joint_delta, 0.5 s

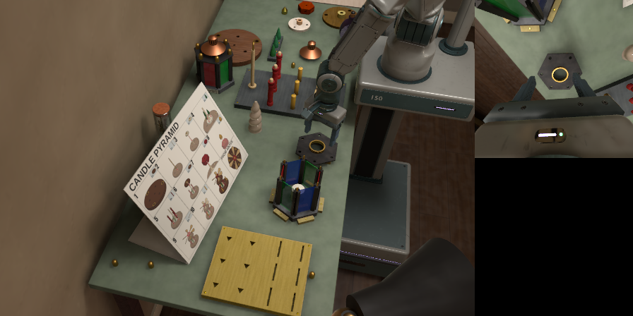R joints 11 35 -31 137 55 21 -65, 325 -213 113, 0 0 -100, -43 -90 0, 75. Torso joints 610. Base. Camera 1329 -210 1145, -63 -16 -76, -24 97 0

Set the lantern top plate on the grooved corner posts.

R673535657529653386343500
